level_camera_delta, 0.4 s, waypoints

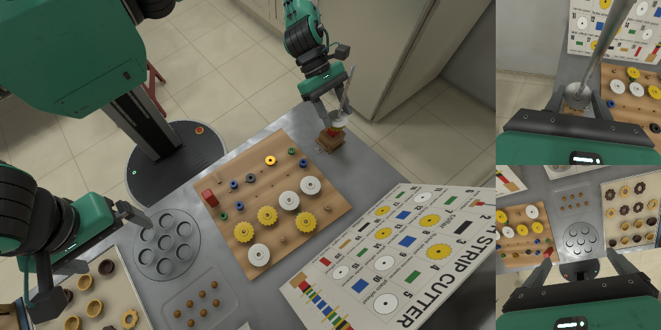R -275 410 66, 0 100 0, -82 0 -58, 110. L 159 571 400, 40 67 -62, -84 0 -54, 52. Camera 1457, -11 90 43, 99 13 0

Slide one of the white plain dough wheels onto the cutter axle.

R500500500500500500500 L500501500500500500511
